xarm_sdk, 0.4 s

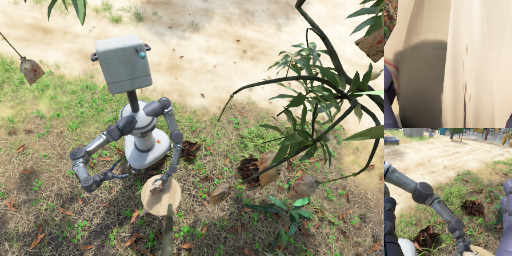R 288 -250 957, 12 99 -7, 98 -11 16, 83, tips 0 -50 96, 8 49 97, -8 49 97. L 421 -142 539, 22 -92 -32, -97 -24 1, 63, tips 0 38 96, 8 -36 97, -8 -37 97. Camera 617 -223 2084, -25 33 -91, 61 79 12
right.set_servo_cartesian([288.3, -249.9, 956.7, 113.1, -79.8, 150.4])
right.set_gripper_position(850)
right.move_thumb(0.0, -49.8, 96.1)
right.move_index(7.6, 49.0, 96.9)
right.move_middle(-7.6, 49.0, 96.9)
left.set_servo_cartesian([421.1, -141.7, 538.9, 178.4, -71.3, -74.7])
left.set_gripper_position(639)
left.move_thumb(0.0, 37.5, 96.2)
left.move_index(7.6, -35.7, 96.6)
left.move_middle(-7.6, -37.1, 96.7)

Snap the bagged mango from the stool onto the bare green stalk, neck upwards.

left.set_servo_cartesian([421.2, -141.7, 539.2, 178.4, -71.3, -74.7])
left.set_gripper_position(431)
left.move_thumb(0.0, 14.4, 94.4)
left.move_index(7.6, -16.9, 95.7)
left.move_middle(-7.6, -17.3, 95.8)
